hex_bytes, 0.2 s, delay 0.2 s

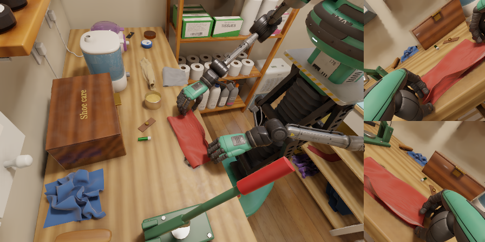R 83 589 529, -17 96 -21, -83 -26 -50, 27, tips 15 25 125, 21 67 125, 4 68 125, -12 65 122, -28 69 109. L 181 588 334, -27 96 3, 94 26 20, 18, tips 15 -30 124, 21 -64 124, 4 -64 125, -13 -61 121, -28 -64 109. Base. Camera 614, 7 78 63, 100 -10 0

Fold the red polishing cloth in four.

8067CB7FF8BF7C78219487FF7C480180083380480083180580082B7FF7F983580080282B7FC75A7C1805A067F888280280177C7FB80777B7FB800773804806778801800800800
